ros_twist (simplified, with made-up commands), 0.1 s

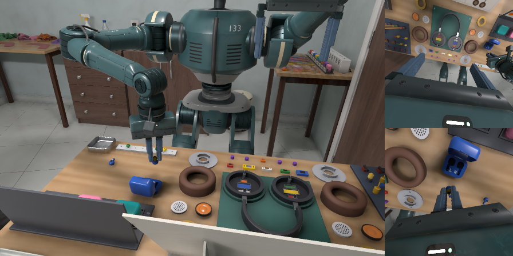R 462 -121 873, 0 -1 -100, 46 -89 1, 12. L 494 175 1168, 0 0 -100, 0 -100 0, 110. Base. Camera 1017 75 1268, -87 -15 -47, -17 99 1

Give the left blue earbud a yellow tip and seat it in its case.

right_twist: {linear: {x: 0.145, y: 0.021, z: 0.027}, angular: {x: 0.02, y: 0.02, z: -1.71}}
right_gripper: {position: 0.000}
left_twist: {linear: {x: 0.000, y: 0.000, z: 0.000}, angular: {x: 0.00, y: 0.00, z: 0.00}}
left_gripper: {position: 0.110}
cmd_vel: {linear: {x: 0.000, y: 0.000}, angular: {z: 0.00}}
